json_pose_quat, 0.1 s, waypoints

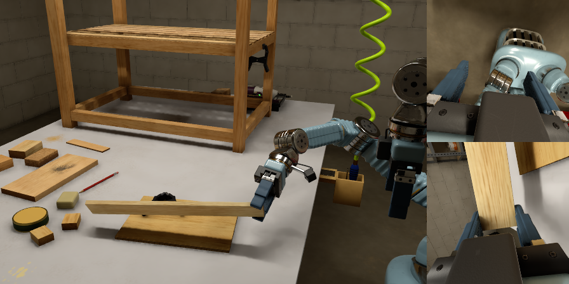R 561 142 106, 19 84 -51, 2 -52 -85, 54. L 280 249 251, 0 0 -100, 0 -100 0, 94. Camera 391 988 623, 30 -88 -37, -95 -32 1
{"right": {"position": [0.561, 0.142, 0.106], "rotation": [0.488, -0.868, 0.040, -0.087], "gripper": 0.054}, "left": {"position": [0.280, 0.249, 0.251], "rotation": [0.000, 1.000, 0.000, -0.001], "gripper": 0.094}}

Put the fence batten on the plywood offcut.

{"right": {"position": [0.565, 0.141, 0.084], "rotation": [0.439, -0.893, 0.028, -0.099], "gripper": 0.044}, "left": {"rotation": [0.000, 1.000, 0.000, 0.000]}}
